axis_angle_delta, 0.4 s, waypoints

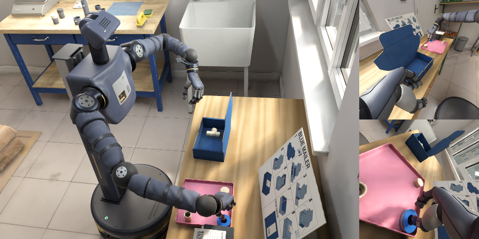R 663 -334 820, 27 3 -96, 1 100 3, 25, tips 15 27 124, 24 67 125, 6 68 125, -10 40 66, -22 39 60. L 364 185 941, -33 -40 -85, -85 52 9, 32, tips 15 -23 124, 21 -70 125, 4 -71 126, -12 -71 122, -27 -73 109. Base. Camera 820 -1061 1961, -29 70 -65, 95 31 -9

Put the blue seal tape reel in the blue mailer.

right position: 0.1 0.0 -0.1; rotation: -0.17 0.66 -0.74 0.1; gripper: 2.2; thumb: 0.0 0.0 0.0; index: 0.0 0.0 0.0; middle: 0.0 -0.1 0.1; ring: 0.0 0.0 0.0; little: 0.0 0.0 -0.1
left position: 0.0 0.0 0.0; rotation: -0.77 -0.47 0.43 0.3; gripper: 3.2; thumb: 0.0 0.0 0.0; index: 0.0 0.0 0.0; ring: 0.0 0.0 0.0; little: 0.0 0.1 0.0
base: 0.0 0.0 0.0
